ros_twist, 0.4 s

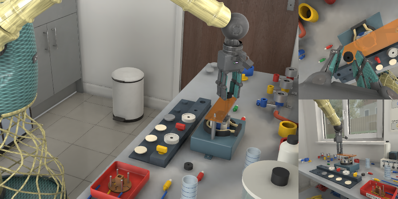R 932 -231 160, 1 0 -100, -93 -36 -1, 36. Camera 680 -1482 747, -1 90 -45, 100 2 1

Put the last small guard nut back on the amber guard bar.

twist: {linear: {x: -0.047, y: -0.076, z: 0.069}, angular: {x: 0.00, y: 0.00, z: 0.31}}
gripper: {position: 0.036}
